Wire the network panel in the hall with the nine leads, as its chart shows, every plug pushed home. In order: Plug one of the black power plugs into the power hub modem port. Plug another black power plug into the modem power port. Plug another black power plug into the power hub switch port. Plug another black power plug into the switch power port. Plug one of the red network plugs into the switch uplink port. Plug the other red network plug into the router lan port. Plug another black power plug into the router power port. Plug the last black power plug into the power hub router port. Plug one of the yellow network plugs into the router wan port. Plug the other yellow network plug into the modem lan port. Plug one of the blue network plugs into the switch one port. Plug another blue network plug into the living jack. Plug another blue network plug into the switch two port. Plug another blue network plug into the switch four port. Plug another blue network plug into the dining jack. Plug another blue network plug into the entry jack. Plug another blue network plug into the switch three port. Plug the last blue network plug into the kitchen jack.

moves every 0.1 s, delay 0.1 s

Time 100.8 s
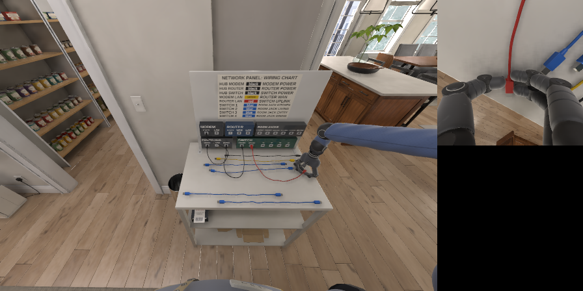C542 R642702405506600504445500583009t500481658i515510659m485517660e671563313 E500542

hold
hold
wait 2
R499495499t500509496i500493497m500492497
R499490498t500512494i500491495m500489495
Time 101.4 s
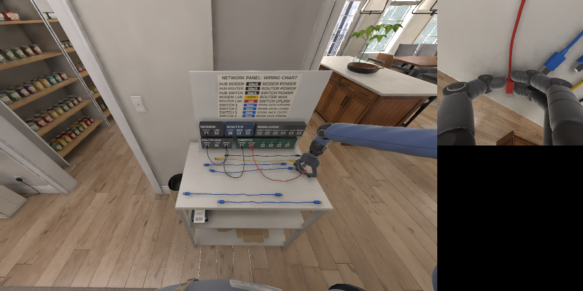C542 R642702405506600504445500583008t500482658i515510659m485516660e671563313 E500542

R496483499t500512494i500490495
R492476501500499500500m500489495
R482470504500495500500t500512493
R471469506500490499500t500513493i500489495
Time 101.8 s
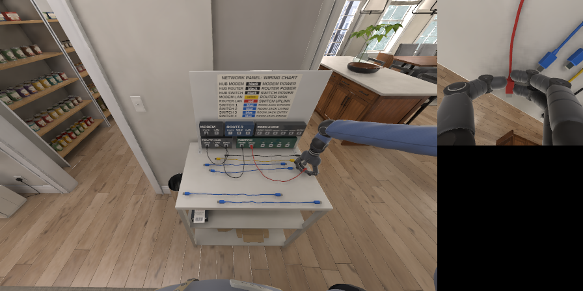C542 R640695406506600505443500582007t500483658i515509660m485516660e672560312 E500542

R461472509500488499500m500489495
R456477510500488500500e486490520
R455480510500488500500e484490522
R454479511500487500500e484491522
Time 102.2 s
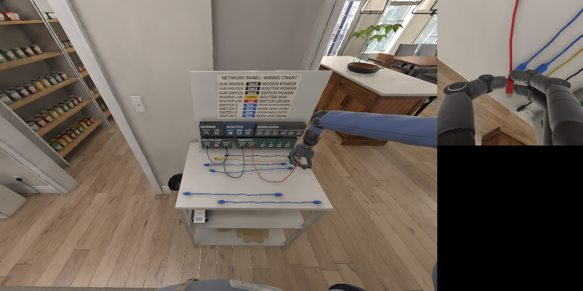C542 R626685409506600506432500573007t500483658i515509660m485516660e669556317 E500542

R455479511500487500500e483491522
R455479511500488500500
R455480510500488500500
R454480510500487501500
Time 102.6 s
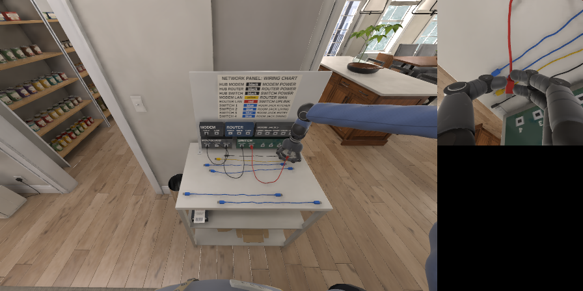C542 R607677414505600508419500559007t500483658i515509660m485516660e661552326 E500542

R455480510500487501500e478491522
R454479511500488500500e475489524
R454479511501488500500e476491522
R454479511501488501500e477492520
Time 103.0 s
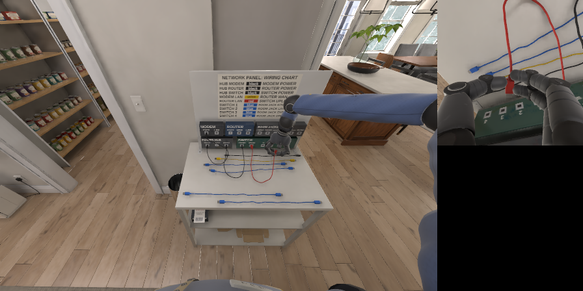C542 R585667420503600509408499540007t500483658i515509660m485516660e649546338 E500542

R455480510500488501500e476492520
R455480510500488500500e473491521
R455480511500487500500
R455481512500487501500
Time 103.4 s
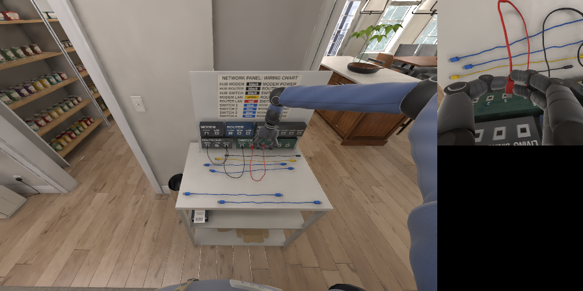C542 R568660424501600510403498525007t500483658i515509660m485516660e641543345 E500542

R459484516501488501500
R467490519501490500500
R479496519500493500500
R490501517e485501509
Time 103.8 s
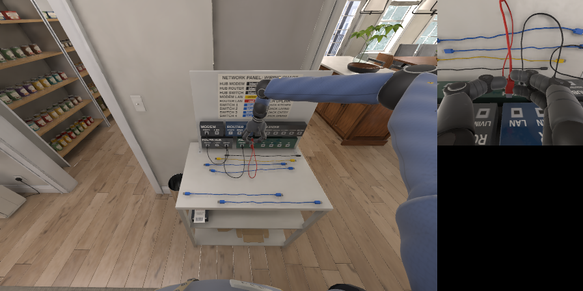C542 R550654432499600510400498506007t500483658i515509660m485516660e627540354 E500542

R496501509
hold
R500498498
hold
